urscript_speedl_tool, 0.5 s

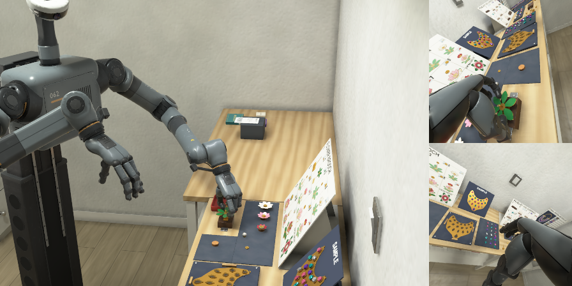R -251 611 1215, 0 100 0, 84 0 -55, 96, tips 17 -13 122, 29 106 123, 6 107 125, -18 107 121. L 27 929 1618, 0 100 1, -52 -1 86, 21, tips 17 -20 108, 26 -71 109, 6 -44 70, -13 -41 62. Base. Camera 967, -1 38 92, 100 2 0

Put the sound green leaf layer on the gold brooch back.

speedl(in_tool([0.000, 0.000, 0.000, 0.00, 0.00, 0.00]), a=5) # right
rq_move(0) # right
set_thumb([0.000, 0.000, 0.000]) # right
set_index([0.000, 0.000, 0.000]) # right
set_middle([0.000, 0.000, 0.000]) # right
set_ring([0.000, 0.000, 0.000]) # right
speedl(in_tool([0.000, 0.000, 0.024, 0.00, 0.00, 0.00]), a=5) # left
rq_move(208) # left
set_thumb([0.000, 0.000, 0.000]) # left
set_index([0.000, 0.000, 0.000]) # left
set_middle([0.000, 0.000, 0.000]) # left
set_ring([0.000, 0.000, 0.000]) # left
set_base([0.000, 0.000, 0.000])
